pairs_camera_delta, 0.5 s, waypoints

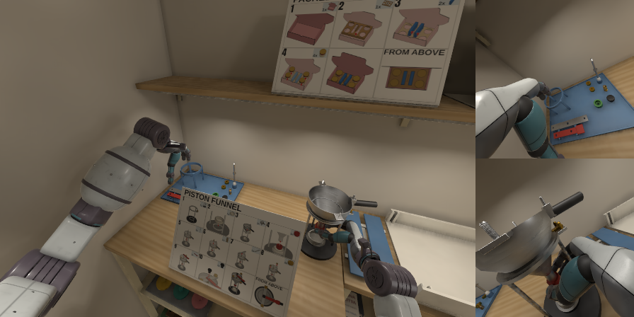R 325 265 718, -62 7 78, 71 -37 60, 30, tips 22 33 153, 30 84 155, 6 83 155. L -254 48 817, -7 85 52, -13 51 -85, 119, tips 22 30 142, 30 -146 143, 5 -146 144. Base. Camera 696, 0 -85 -52

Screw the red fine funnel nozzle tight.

R: position x=+1 y=+0 z=+2 rotation rx=-0.3 ry=-12.6 rz=-7.8 grip=-17 thumb thumb_x=+1 thumb_y=+10 thumb_z=-3 index index_x=-1 index_y=-9 index_z=-2 middle middle_x=+0 middle_y=-3 middle_z=-1 | L: position x=+0 y=+0 z=+0 thumb thumb_x=-1 thumb_y=+0 thumb_z=+0 index index_x=+0 index_y=+0 index_z=+0 middle middle_x=+0 middle_y=+0 middle_z=+0 | base forward=+0 left=+0 turn_left=+0.0
